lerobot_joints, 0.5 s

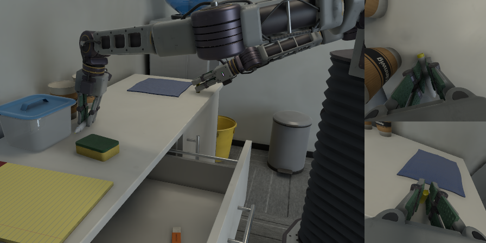R joints 75 -11 -106 57 -151 21 -115, 654 338 766, 56 66 -50, 76 -65 -1, 14. L joints 28 78 -33 61 75 -71 -53, 491 820 751, 11 18 -98, -52 -83 -21, 14. Torso joints 241. Camera -485 978 1122, 83 -41 -37, -44 -90 2
{"right_j1.pos": 75.2, "right_j2.pos": -10.5, "right_j3.pos": -106.4, "right_j4.pos": 56.9, "right_j5.pos": -151.3, "right_j6.pos": 21.5, "right_j7.pos": -114.9, "right_grip.pos": 13, "left_j1.pos": 28.1, "left_j2.pos": 77.6, "left_j3.pos": -32.6, "left_j4.pos": 60.8, "left_j5.pos": 74.8, "left_j6.pos": -71.0, "left_j7.pos": -52.7, "left_grip.pos": 13, "t1.pos": 240.7}

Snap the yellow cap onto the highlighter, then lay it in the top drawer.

{"right_j1.pos": 78.3, "right_j2.pos": -9.1, "right_j3.pos": -105.6, "right_j4.pos": 62.3, "right_j5.pos": -151.1, "right_j6.pos": 24.0, "right_j7.pos": -114.9, "right_grip.pos": 0, "left_j1.pos": 26.8, "left_j2.pos": 81.6, "left_j3.pos": -32.5, "left_j4.pos": 68.5, "left_j5.pos": 75.1, "left_j6.pos": -74.4, "left_j7.pos": -46.1, "left_grip.pos": 0, "t1.pos": 240.7}
